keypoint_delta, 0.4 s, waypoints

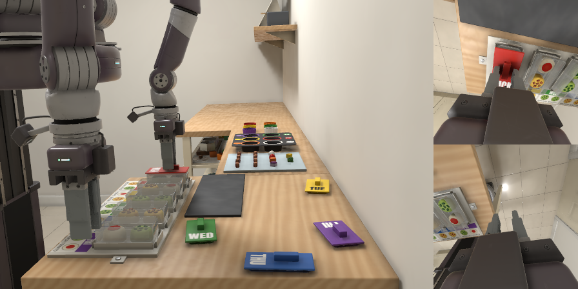R -198 221 599, 0 100 0, -9 0 -100, 28. L -139 260 1156, 1 100 1, -9 1 -100, 28. Base. Camera 330, -1 18 98, 100 4 0

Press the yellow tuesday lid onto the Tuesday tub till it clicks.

R500500500 L536478494506500499492501500 B500500500
